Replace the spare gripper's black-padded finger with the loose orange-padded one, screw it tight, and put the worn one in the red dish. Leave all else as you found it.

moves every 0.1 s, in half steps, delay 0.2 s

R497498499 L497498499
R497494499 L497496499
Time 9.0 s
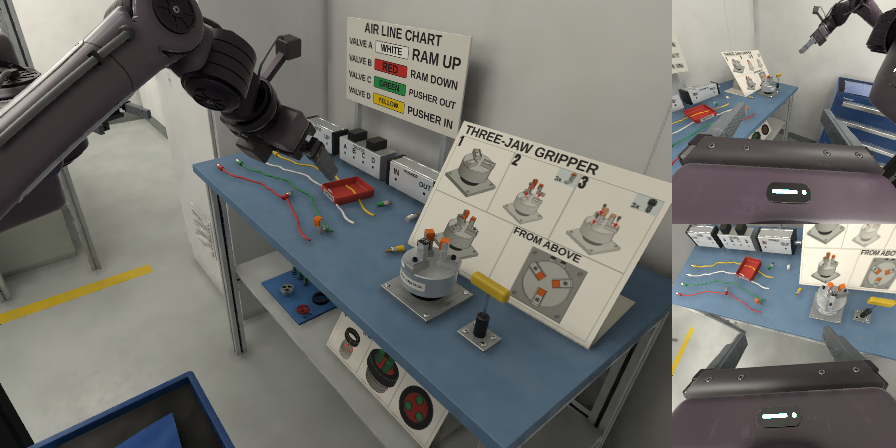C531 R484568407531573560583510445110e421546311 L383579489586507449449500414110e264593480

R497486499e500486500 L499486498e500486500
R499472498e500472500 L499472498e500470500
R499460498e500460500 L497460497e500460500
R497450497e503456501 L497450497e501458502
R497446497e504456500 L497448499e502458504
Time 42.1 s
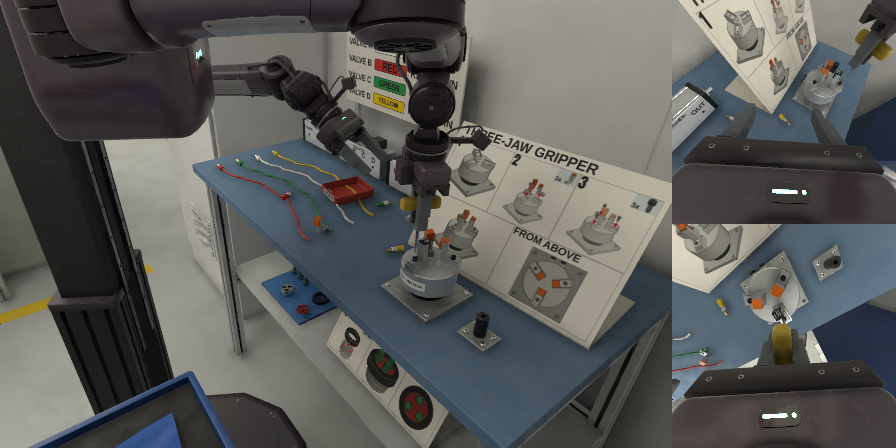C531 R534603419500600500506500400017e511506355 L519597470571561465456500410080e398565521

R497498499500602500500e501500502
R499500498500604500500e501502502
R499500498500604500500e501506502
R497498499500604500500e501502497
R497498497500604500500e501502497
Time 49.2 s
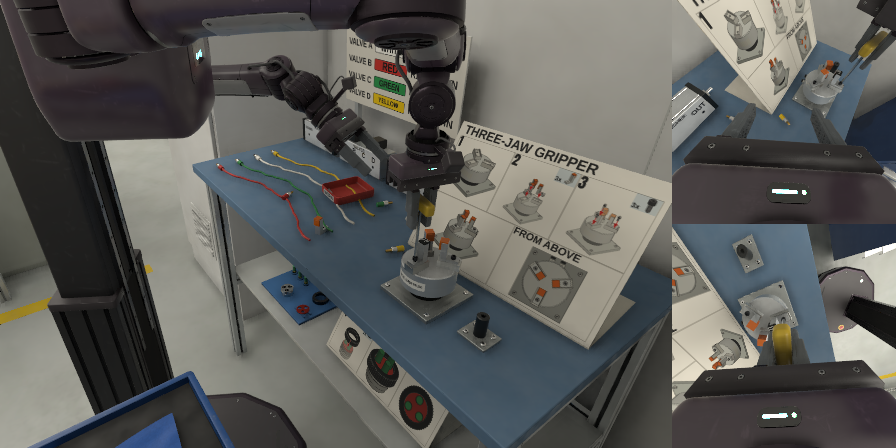C531 R534603419500600500401500485017e511506354 L519597470571561465456500410080e398564521

R497500497500602500500e500498500
R499498498500602500500e501502502
R499498498500604500500e501496502
R497500497500604500500
R497498499500598500500
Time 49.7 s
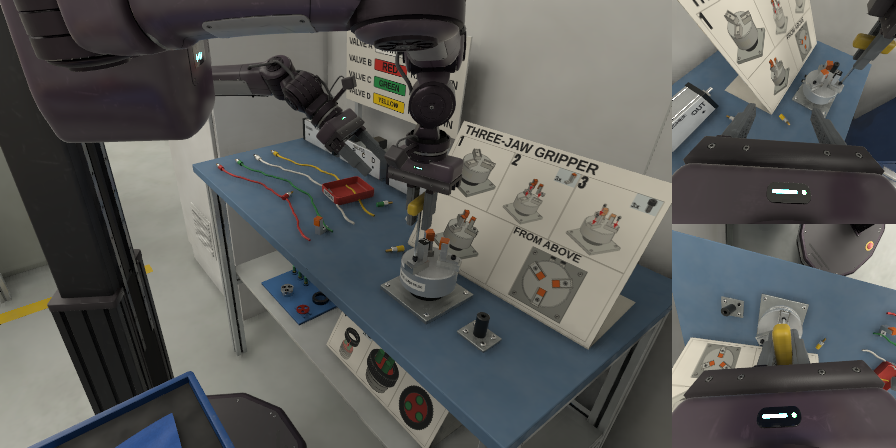C531 R534603419500600500426500567017e511506354 L519597470571561465456500410080e398565521

R498498496500570500500e502514495
R497500497500540500500
R497498499502518499500
hold
hold
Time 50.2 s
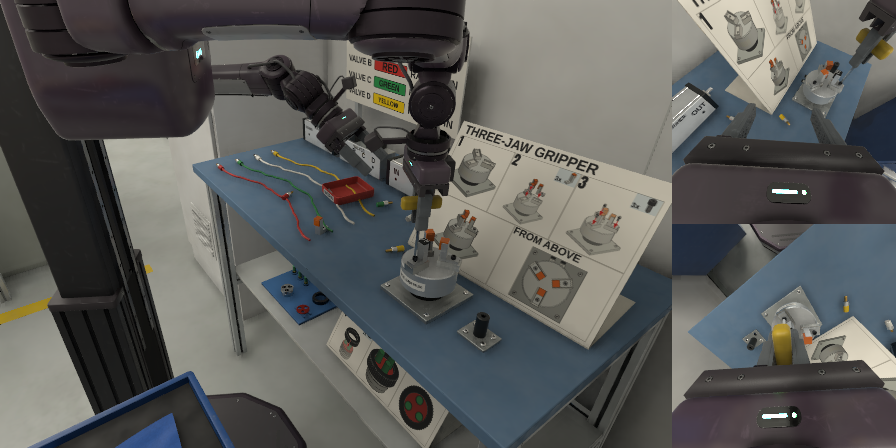C531 R534603419500600500492500600017e511508354 L519597470571561465456500410080e398564521

R498500496500500500500
hold
R497500499
R497502499
R497508499
R498512496500494500500
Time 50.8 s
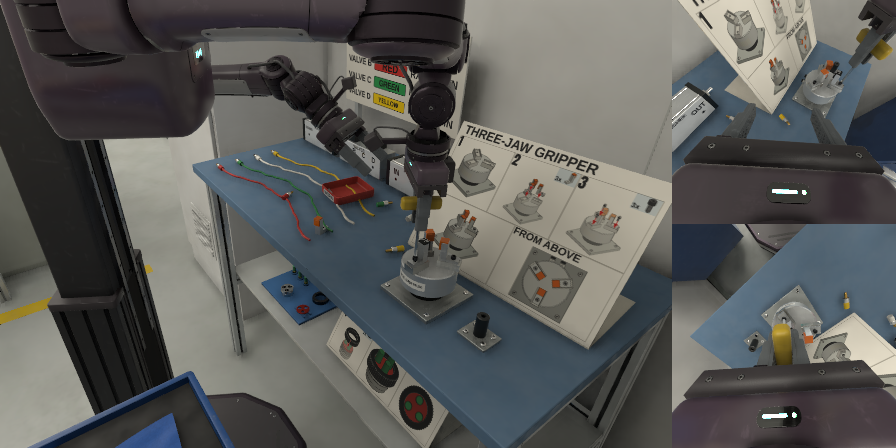C531 R534603419500600501494500600017e511509353 L519597470571561465456500410080e397564521

R499506498500456500500
R497502499500414500500e501478513
R497502499500396500500
R497502499499394498500
R497502497500392500500e499474513
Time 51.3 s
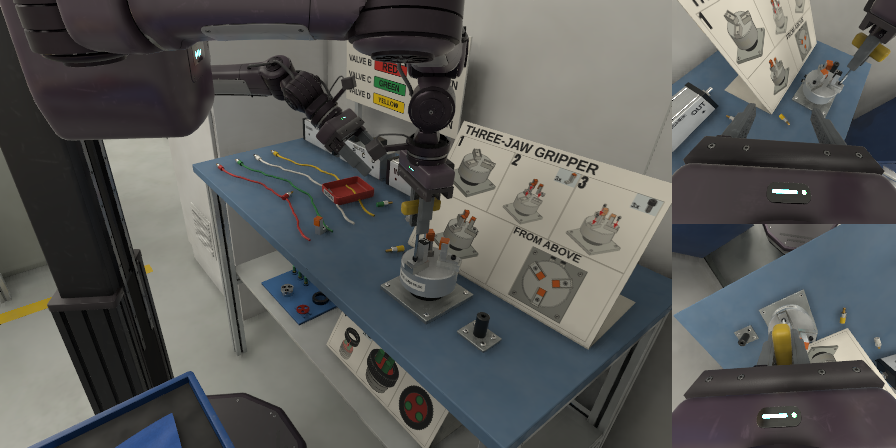C531 R534604419500600500453500588017e511506355 L519597470571561465456500410080e398564521

R498502496500392500500
R497502497500392500500
R497502499499394498500e498470521
R497502497500394500500
R498502496500392500500
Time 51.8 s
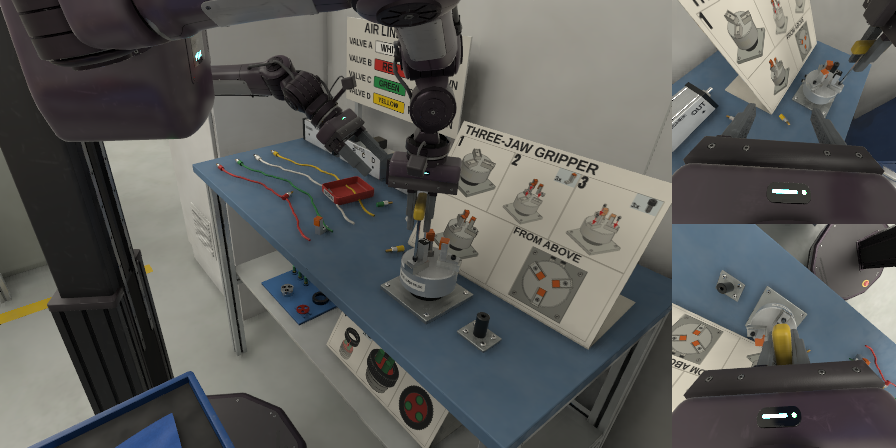C531 R534604419500600500400500506017e511498359 L519597470571561465456500410080e398565521

R497502497500392500500e496472520
R497502497500394500500e498484514
R497502497500394500500
R498502496502392499500e500500504
R498502496502392499500e502508499
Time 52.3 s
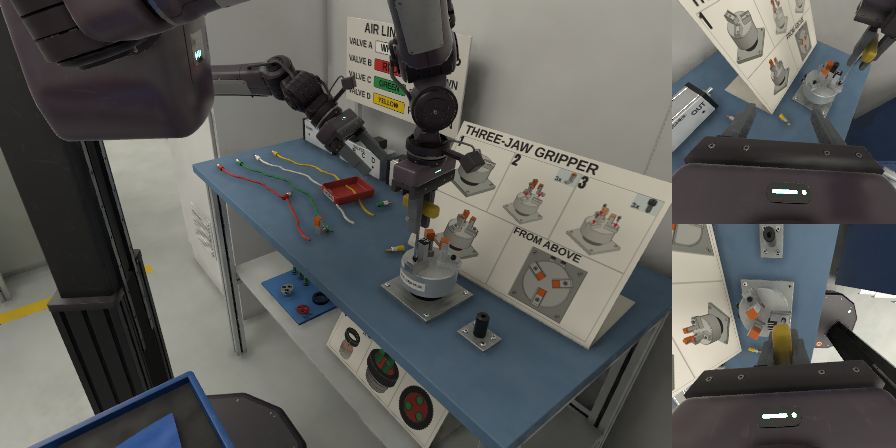C531 R534604419499600500442500418017e510492362 L519597470571561465456500410080e398564521

R499502498500394500500e501502502
R497502499500394500500e501502506
R497502499501394497500e502508499
R497502499502394499500e501502502
R499502498500392500500e501502502
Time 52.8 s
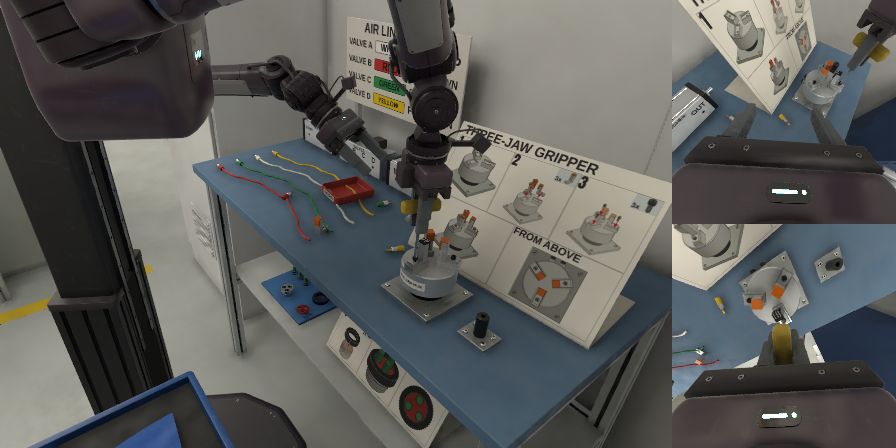C531 R534604419499600500530500404017e510492363 L519597470571561465456500410080e398565521

R499502498500392500500e501502502
R498502496500394500500e500502500
R499502498502394499500e501506497
R499502498500394500500e501504497
R499502498500394500500e501502502
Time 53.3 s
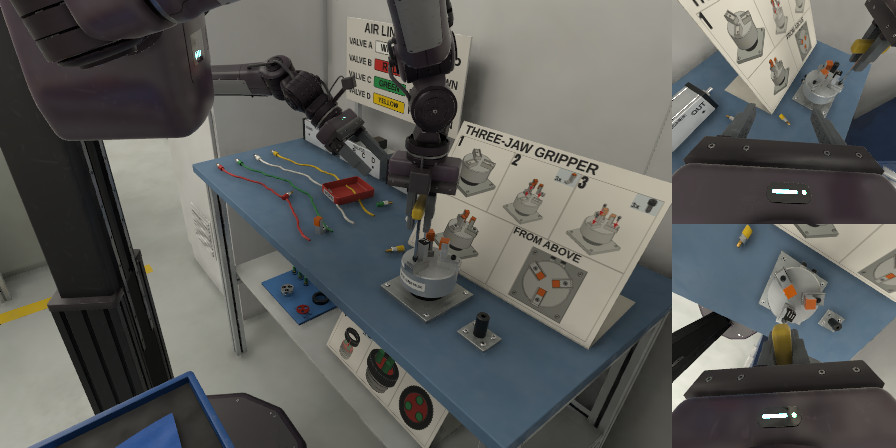C531 R534604419500600500599500485017e510492362 L519597470571561465456500410080e398565521

R497500499500400500500e500500500
R497494499502442499500
R497486499500492500500e501506493
R497486499500546500500
R497494497502586499500
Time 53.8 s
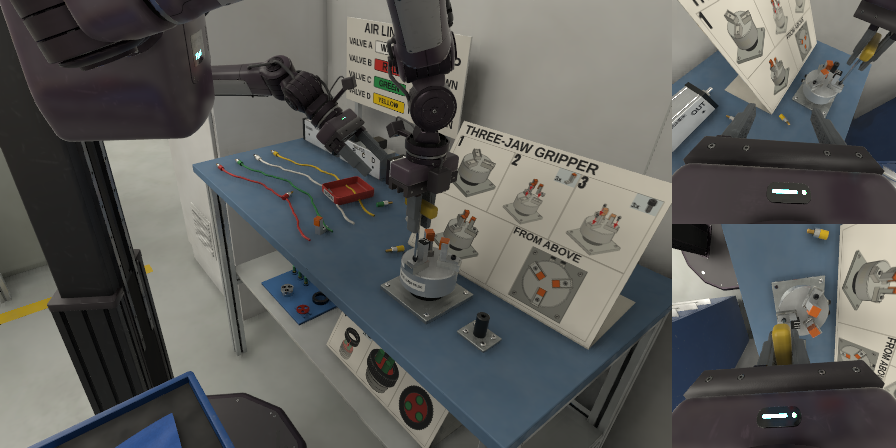C531 R534604419500600500582500557017e510492362 L519597470571561465456500410080e398565521

R498498496502600499500
R498500496500602500500
R499500498500602500500
R499498498500602500500e502518495
R497498499500602500500
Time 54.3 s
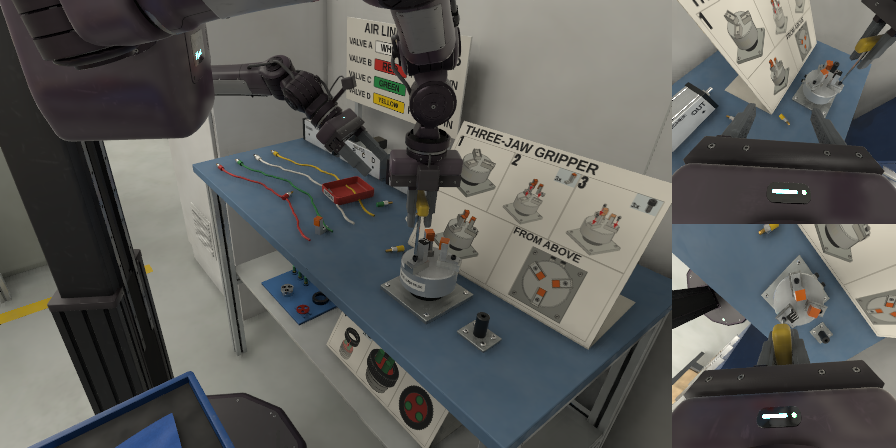C531 R534603419500600500599500487017e511498357 L519597470571561465456500410080e398565521

R496498500500604500500
R497500497500604500500e501522493
R498500496500604500500
R499498498500602500500e501506502
R497498499500602500500
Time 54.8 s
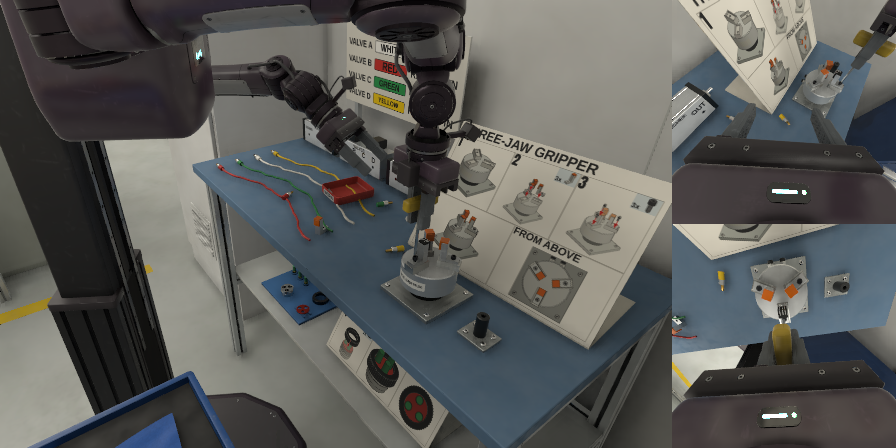C531 R534603419500600500535500406017e511505355 L519597470571561465456500410080e398565521

R497498499500604500500e500496500
R497500497500604500500
R497496499500602500500e500494504
R498498496500602500500
R499498498500604500500e501500502
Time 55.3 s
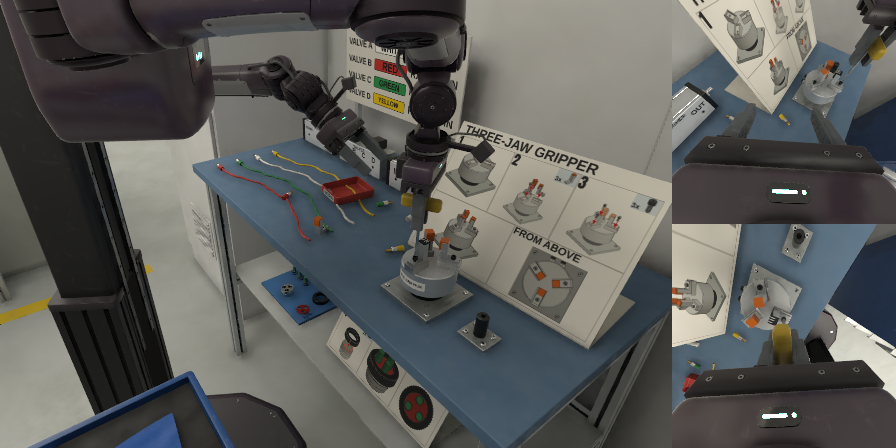C531 R533603419500600500441500419017e511505355 L519597470571561465456500410080e398565521

R497500499500604500500e501500502
R497498499500602500500e501500502
R497500497500604500500e500502500
R499498498500604500500e501498502
R499498498500602500500e501502502
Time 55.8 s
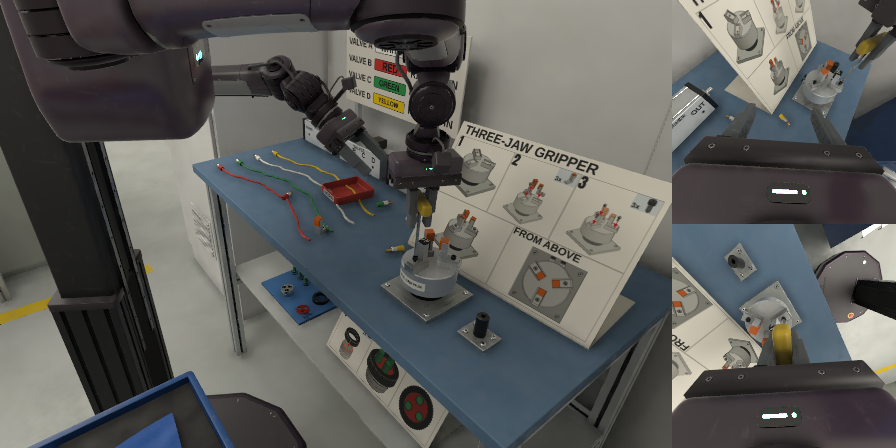C531 R533603419500600500400500495017e511506354 L519597470571561465456500410080e398565521

R499498498500604500500e501506497
R497500497500604500500e500500500
R498498496500602500500
R499498498500598500500
R497500497500572500500e502514495
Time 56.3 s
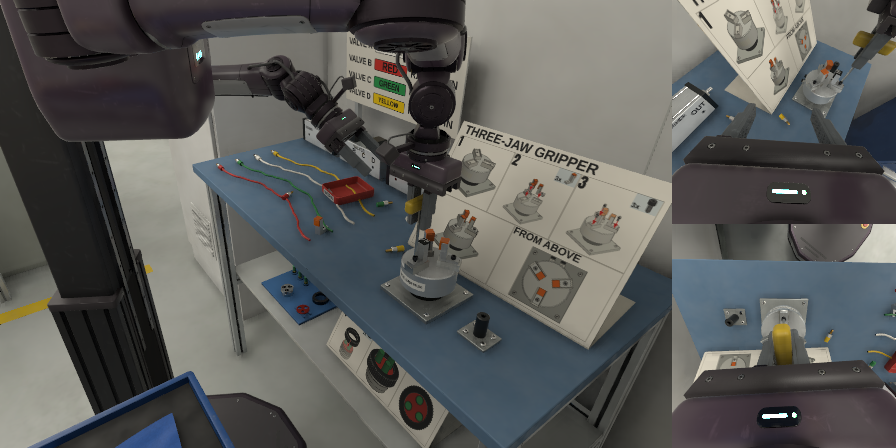C531 R534603419500600500449500586017e511506354 L519597470571561465456500410080e398565521

R497500497500540500500
R499498498502518499500
R497498499
R497498497500500500500
hold
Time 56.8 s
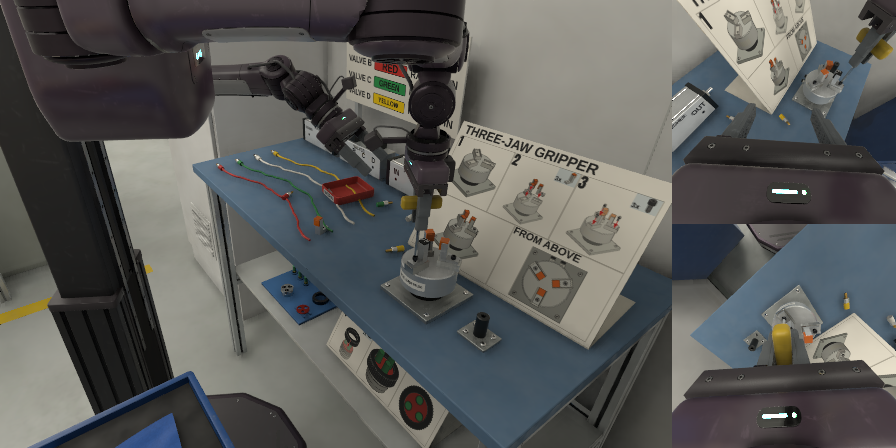C531 R534603419501600501494499600017e511509353 L519597470571561465456500410080e398565521

hold
R497500499
R497504499
R497508499
R497510499500494500500
R497506499500458500500
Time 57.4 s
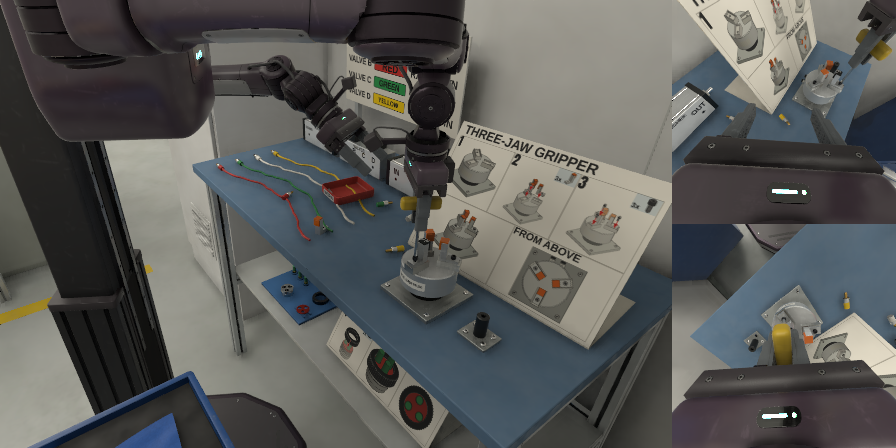C531 R534604419500600500494500600017e511509354 L519597470571561465456500410080e398565521

R497502499500420500500
R497502497500404500500e500474511
R497502497500400500500
R497502497500400500500
R497502497500400500500
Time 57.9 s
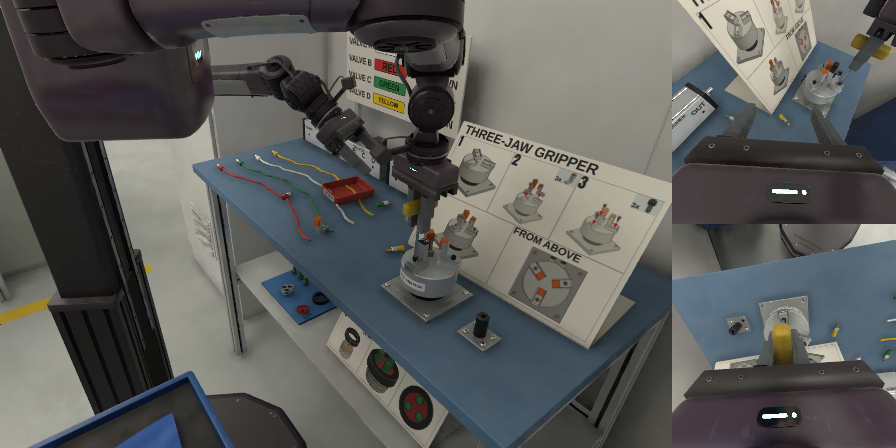C531 R534604419500600500439500579017e511506355 L519597470571561465456500410080e398565521

R497502497500400500500e499474518
R497502499500400500500
R497502499500400500500
R497502499500400500500e497474519
R497502499500400500500
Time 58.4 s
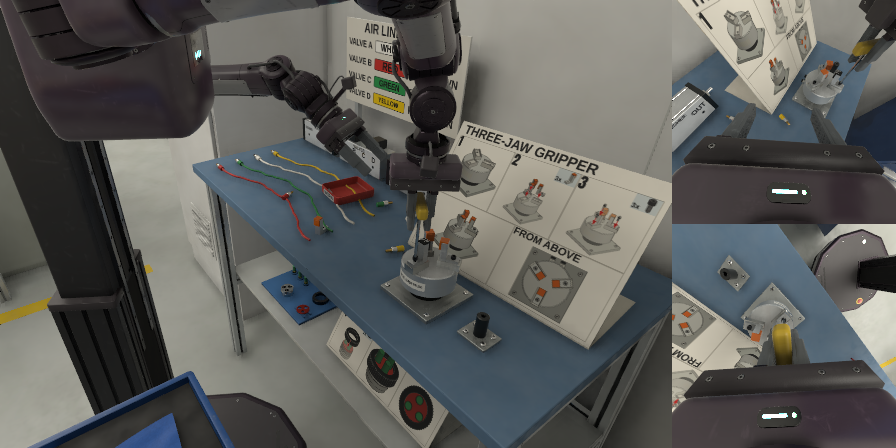C531 R534604419500600501400500496017e511499358 L519597470571561465456500410080e398565521

R497502497500400500500
R497502497499400498500e498488510
R498502496502400499500
R498502496500400500500e500498504
R499502498500400500500e503510501
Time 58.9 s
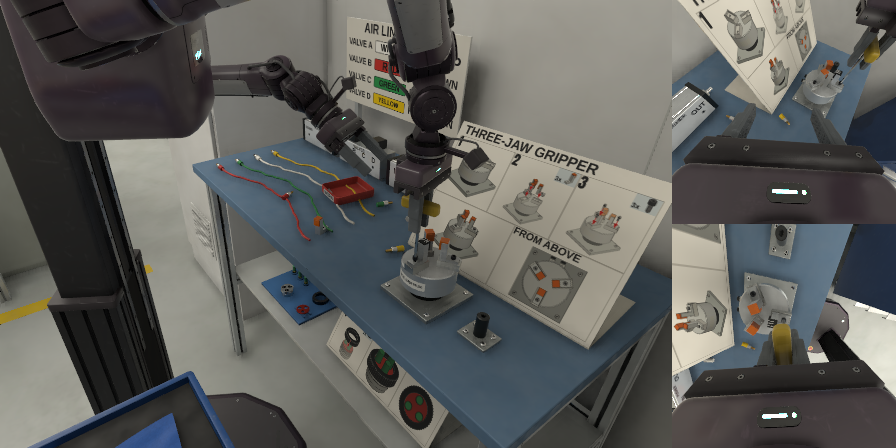C531 R534604419500600500454500411017e510492362 L519597470571561465456500410080e398565521

R499502498500400500500
R499502498502402499500e501504502
R497502499501402497500
R499502498502400499500e501502502
R499502498500400500500e501504502
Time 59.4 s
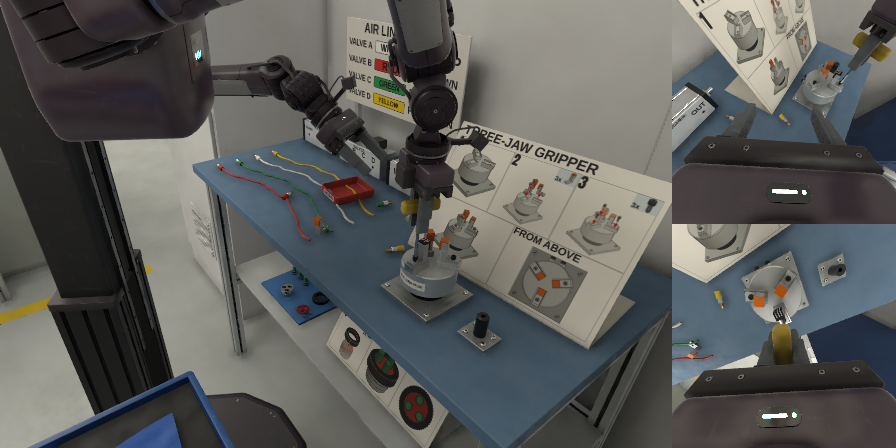C531 R533604419500600500546500411017e510491363 L519597470571561465456500410080e398565521

R499502498500400500500e502506504
R499502498500400500500e503510497
R499502498502400499500
R497502499502400499500e500500500
R497502499500400500500e502510495
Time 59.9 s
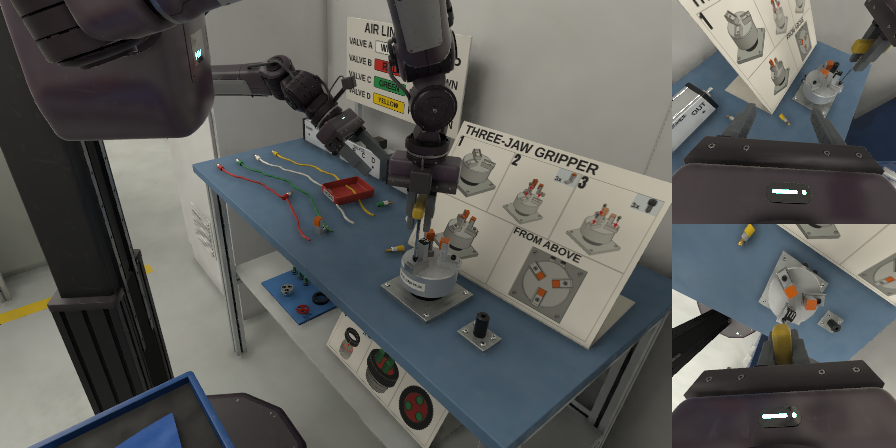C531 R534604419500600500599500487017e510491363 L519597470571561465456500410080e398564521

R497502499500400500500
R499502498500400500500e500500500
R497502499500400500500
R497500499500408500500e498492510
R497496497500444500500
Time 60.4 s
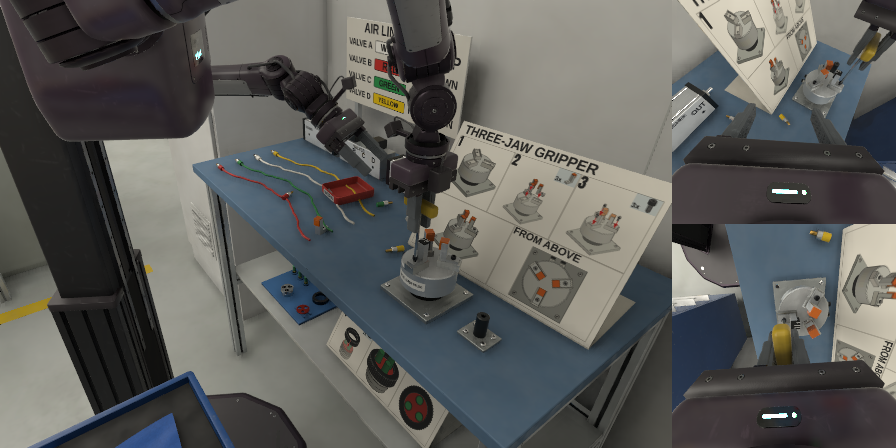C531 R534604419501600500575500567017e510491363 L519597470571561465456500410080e398565521

R498492496500480500500
R499486498
R497484499
hold
hold
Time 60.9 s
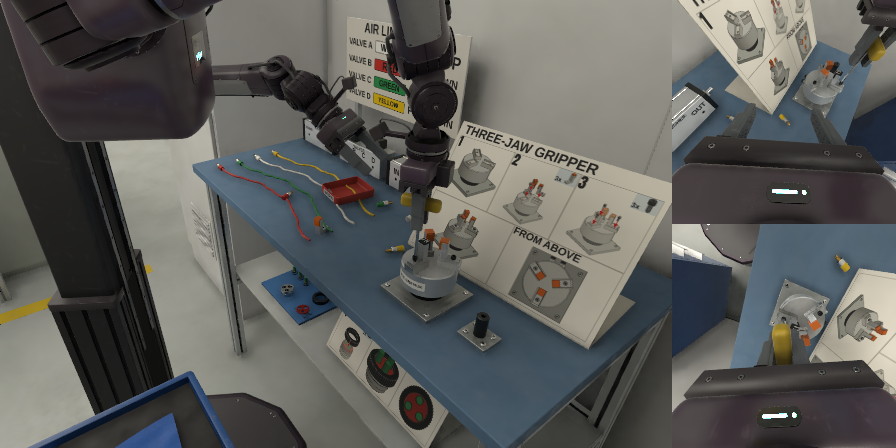C531 R534602419501600500547500588017e509488363 L519597470571561465456500410080e398565521

hold
hold
R498498496
R498498496
R500498496
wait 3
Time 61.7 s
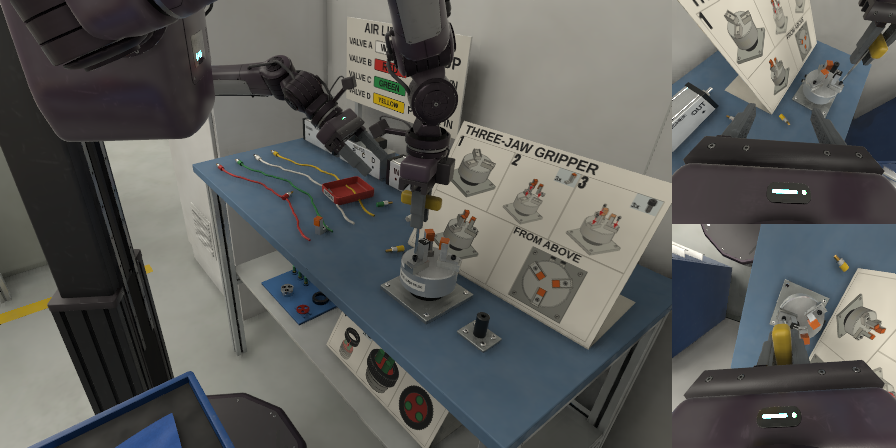C531 R534602419501600500547500588017e509488363 L519597470571561465456500410080e398565521

R497486497
R498470495
R506456484500504500500
R519450469500510500500 L498498495501500502495
R535468447501516502500 L503500481503504503500
R547494429501522502500 L512502464504510505482
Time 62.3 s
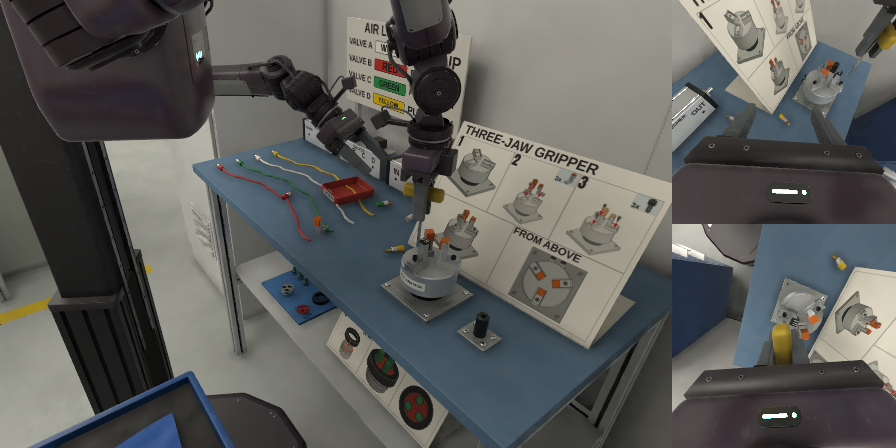C531 R535595417501600500549500587017e507483359 L519597470571561465456500410080e398565521

R554506419500524500500 L524506437509518509500
R556508420500524500500 L533508413513524514469e625542486
R554506421500524500500 L535510403514526516500e644544464
R551504422499524498500 L534508399512528517477e648534449
R549504423499522498500 L534506399514530516500e651520437
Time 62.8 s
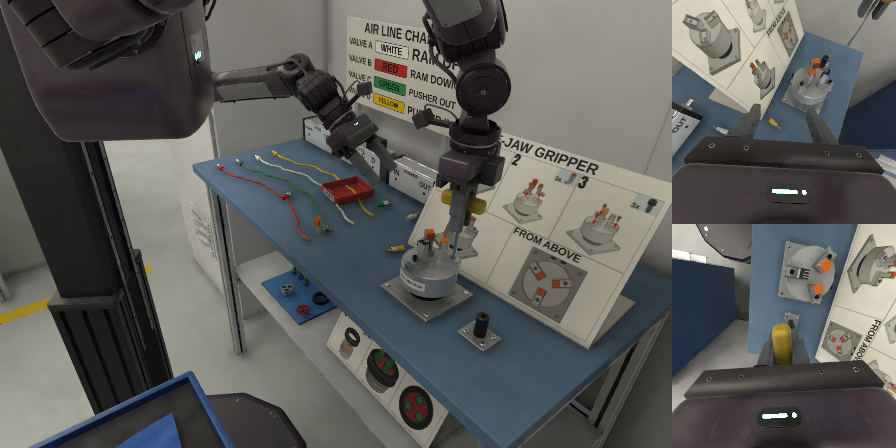C531 R549594398500600500566500575017e506485348 L525599455559570460443502418052e424574518

R545504429500520500500 L532504400514530516488e653496440
R532502449500516500500 L532506405514528516500e650468457
R518500468499510498500 L531508418513526514500e633450469
R507500486 L519514450507516510500e580464477
R499498498500502500500 L504516480502506505500
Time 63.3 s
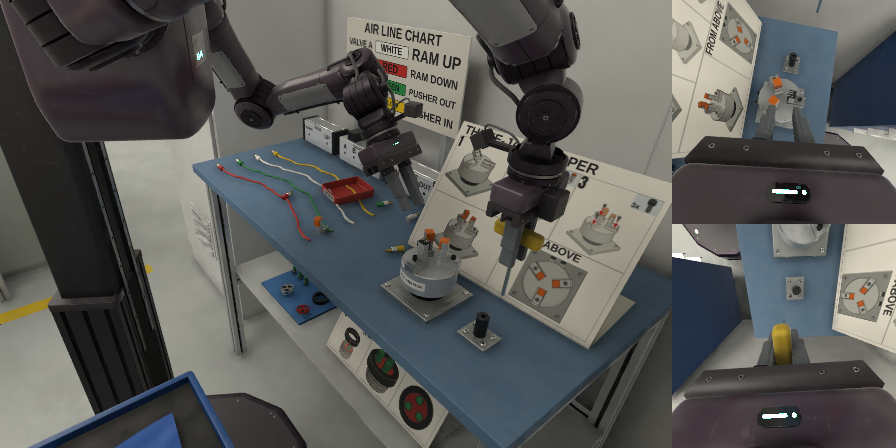C531 R562595380500600500579500561017e505488344 L535602427536583457422502437024e462570505

L496510495
L498502501499502498503
L498500501
hold
hold
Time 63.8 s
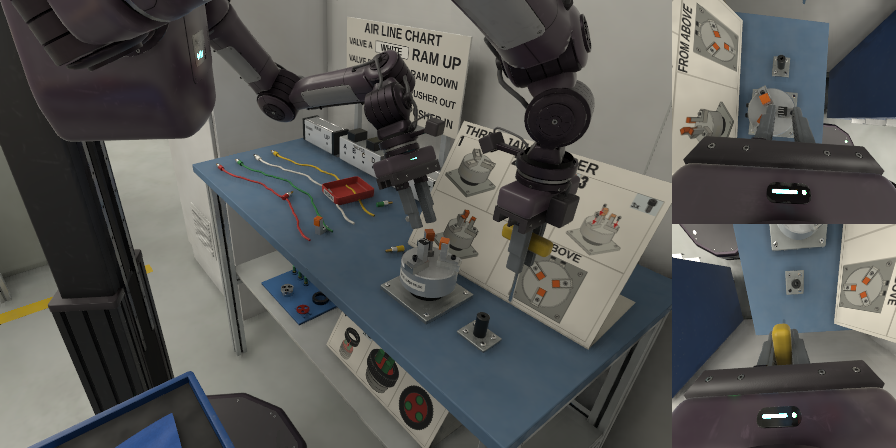C531 R562595379500600500580500560017e505488343 L537605423531585457419500442024e466569503

L498498501500500500495
hold
hold
L498498501500500500505
hold
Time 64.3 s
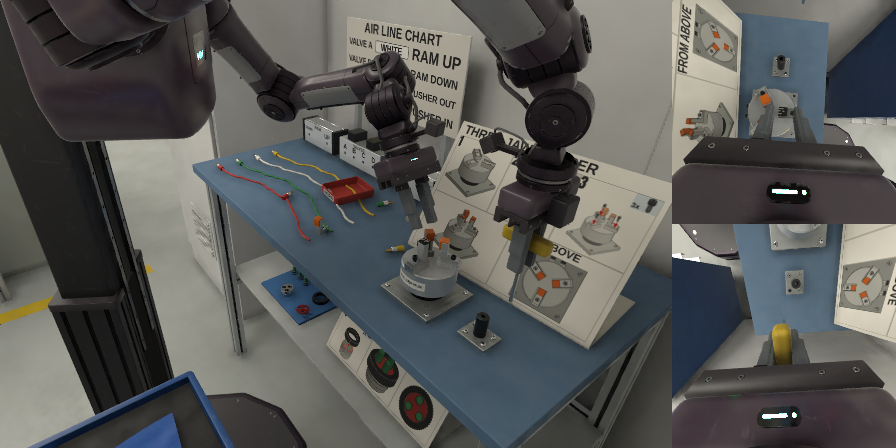C531 R562595379500600500580500560017e505488343 L537605422531585457419500442027e466569503

hold
hold
hold
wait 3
R495498504 L497498503
hold
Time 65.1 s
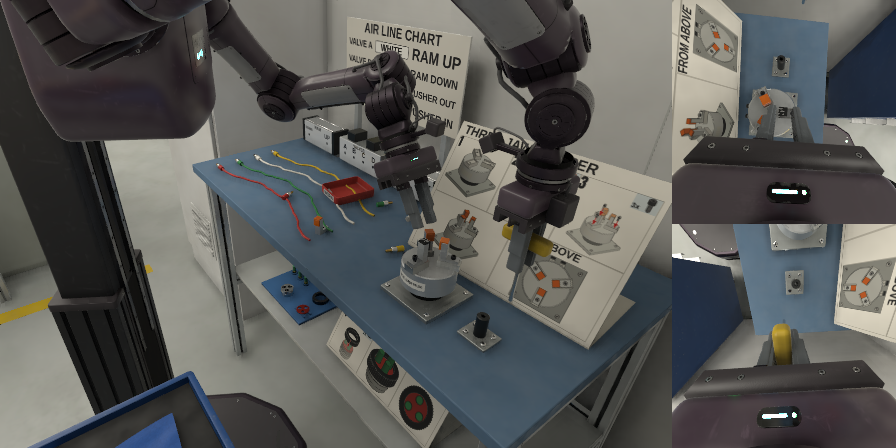C531 R562595379500600500580500560017e505488343 L537605422531585457419500442022e466569503

L497498503
hold
hold
L500512496
L503528492
L502534495499500498500
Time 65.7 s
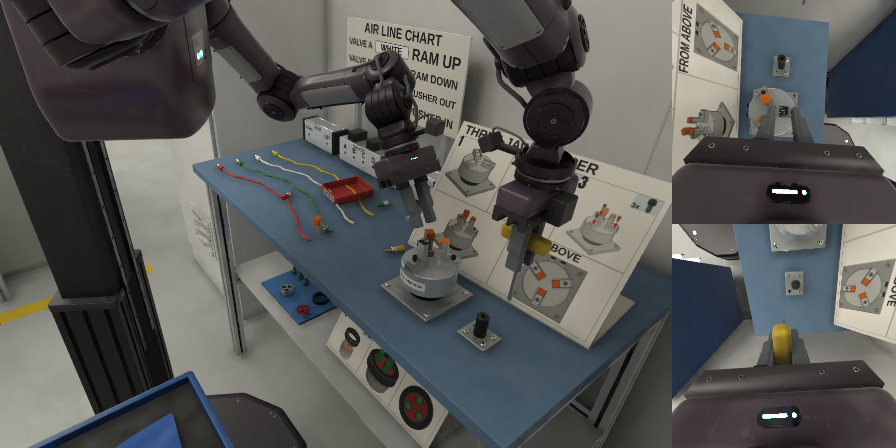C531 R562595379500600500580500560017e505488344 L537605423531585457419500442022e466569503

L501534497
L497530499
L496524500
L498512501
L498502501
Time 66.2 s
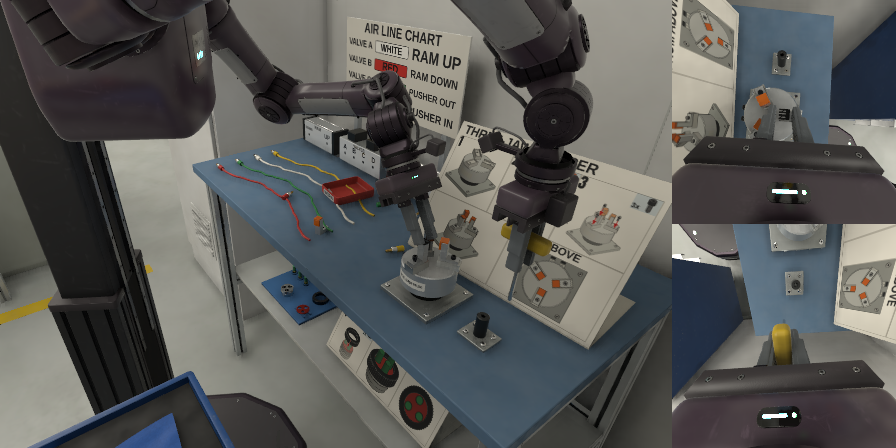C531 R562595379500600500580500560017e505488344 L538614421531585457419500442022e463570504

hold
L496498502498500501478
hold
hold
hold
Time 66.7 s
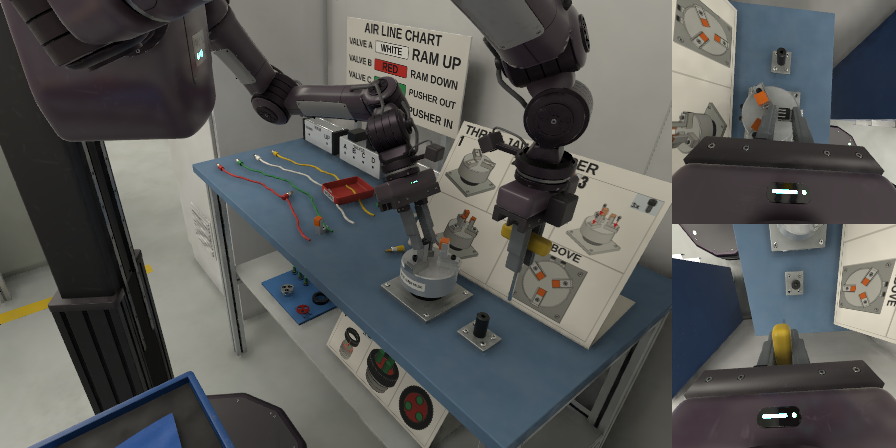C531 R562595379500600500580500560017e505488344 L538615421531585457419500442022e463570504

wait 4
L498494501
L497490499
L497488499
L498488501
hold
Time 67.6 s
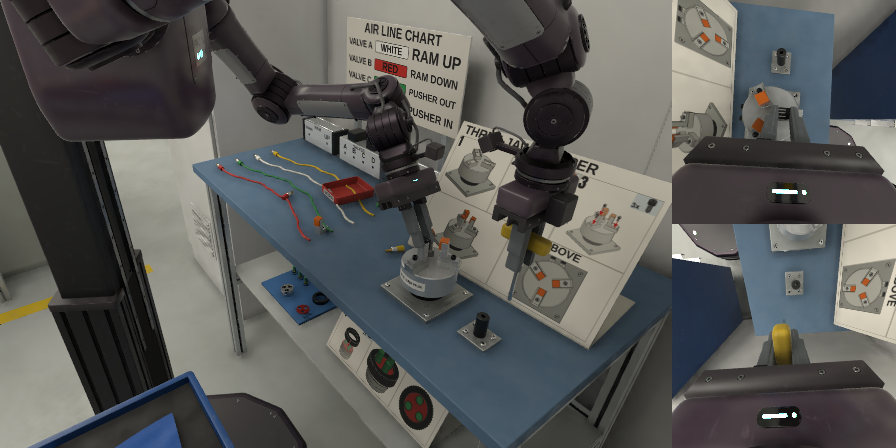C531 R562595379500600500580500560017e505488344 L538614421531585457419500442015e463570504

L498496501
hold
hold
L498480501
L496462502500498500500e511498491
L489448516500494500500
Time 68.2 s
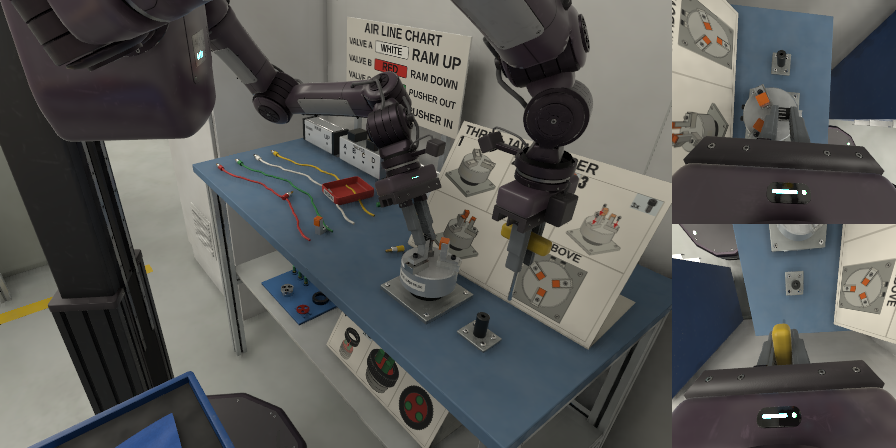C531 R562595379500600500580500560017e505488344 L538613422531585457419500442015e464570504

L478444534500488500500e507484525
R496496502 L464468562502478499500e481484557
L453502585500470500500
L446518594498466501500
L444520595500464500500
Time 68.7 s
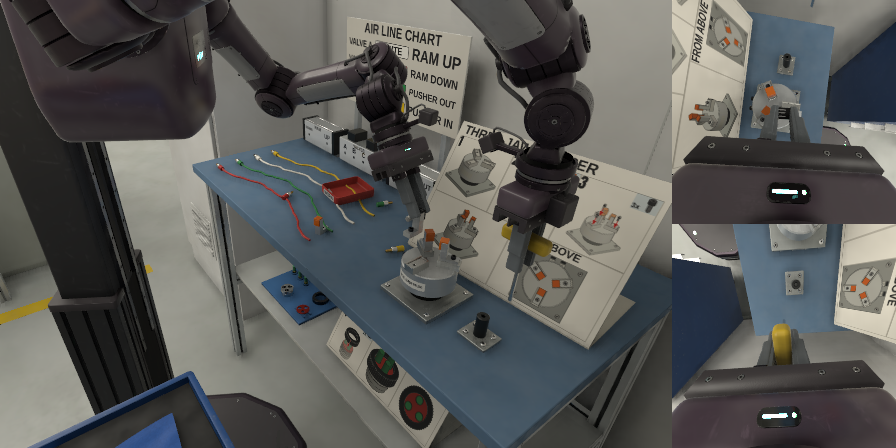C531 R562595379500600500580500560017e505488344 L533602431537585461427501432015e458568514

L447522592502464499500
L452530587500468500500
L459552571500474500500
L471576552500480500500
L483594530
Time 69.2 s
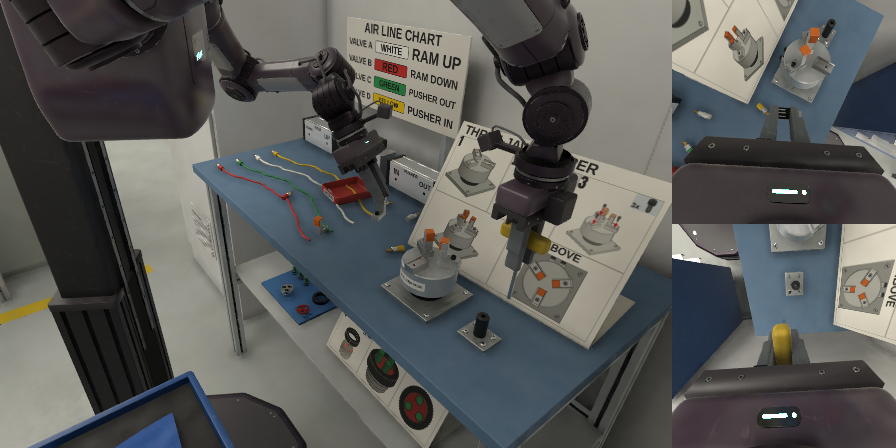C531 R562595380500600500580500560017e505488344 L519610456547585474453500412015e433562532

L493598510501496497500e474510490
L498580501e487520482
L497558497
L497536497
L497520497500502500514
